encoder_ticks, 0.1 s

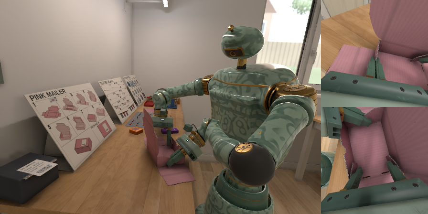R joints 82 40 -77 120 98 -85 11, 463 -60 27, 11 41 -90, 99 0 12, 71. L joints 84 27 -103 135 60 -133 155, 468 85 17, 79 1 -61, 3 -100 2, 1. Torso joints 203. Base. Camera 684 625 377, -29 -93 -24, -96 29 5
2980,2503,1177,3419,3161,1076,2172,71,3000,2358,873,3581,2727,532,3817,1,203,0,0,2048

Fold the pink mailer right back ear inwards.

2976,2604,1202,3451,3200,1087,2122,71,2998,2359,861,3570,2710,551,3808,0,203,0,0,2048
